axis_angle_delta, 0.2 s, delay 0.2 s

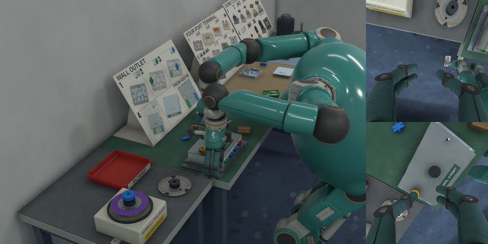R 377 260 113, 1 -1 -100, -89 -46 0, 37, tips 0 -27 145, 12 26 147, -12 26 147. L 277 508 159, 0 0 -100, 1 -100 0, 37, tips 0 27 145, 12 -26 146, -12 -26 146. Base. Camera -66 1558 955, 34 -80 -50, -93 -36 -5

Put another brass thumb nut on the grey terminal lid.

right position: 0.0 -0.1 0.0; rotation: 0.98 -0.17 -0.08 0.1; gripper: 3.7; thumb: 0.0 0.0 0.0; index: 0.0 0.0 0.0; middle: 0.0 0.0 0.0
left position: 0.0 -0.1 0.0; rotation: 1.00 0.03 -0.03 0.1; gripper: 3.7; thumb: 0.0 0.0 0.0; index: 0.0 0.0 0.0; middle: 0.0 0.0 0.0
base: -0.3 -6.2 4.3
